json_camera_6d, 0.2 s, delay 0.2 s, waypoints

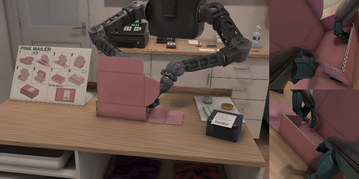R -47 67 1367, 0 94 35, 1 35 -94, 41, tips 15 20 124, 21 76 125, 4 75 125, -12 75 122. L 80 98 1256, -6 95 31, 83 -12 54, 0, tips 33 -78 94, 29 -109 121, 6 -40 64, -10 -38 59. Base. Camera 547, 0 -94 -34
{"right": {"position": [-0.047, 0.067, 1.367], "rotation": [1.000, -0.004, 0.006, 0.007, 0.348, -0.937], "gripper": 0.041, "thumb": [0.015, 0.020, 0.124], "index": [0.021, 0.076, 0.125], "middle": [0.004, 0.075, 0.125], "ring": [-0.012, 0.075, 0.122]}, "left": {"position": [0.080, 0.098, 1.256], "rotation": [-0.548, -0.290, 0.784, 0.834, -0.122, 0.538], "gripper": 0.000, "thumb": [0.033, -0.078, 0.094], "index": [0.029, -0.109, 0.121], "middle": [0.006, -0.040, 0.064], "ring": [-0.010, -0.038, 0.059]}, "base": [0.000, 0.000, 0.000]}

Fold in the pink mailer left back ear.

{"right": {"position": [-0.047, 0.076, 1.378], "rotation": [1.000, 0.000, 0.003, 0.003, 0.373, -0.928], "gripper": 0.043, "thumb": [0.015, 0.020, 0.124], "index": [0.020, 0.078, 0.126], "middle": [0.004, 0.077, 0.126], "ring": [-0.012, 0.075, 0.122]}, "left": {"position": [0.076, 0.105, 1.254], "rotation": [-0.526, -0.292, 0.798, 0.848, -0.114, 0.517], "gripper": 0.000, "thumb": [0.033, -0.078, 0.094], "index": [0.029, -0.110, 0.121], "middle": [0.006, -0.040, 0.064], "ring": [-0.010, -0.038, 0.059]}, "base": [0.000, 0.000, 0.000]}
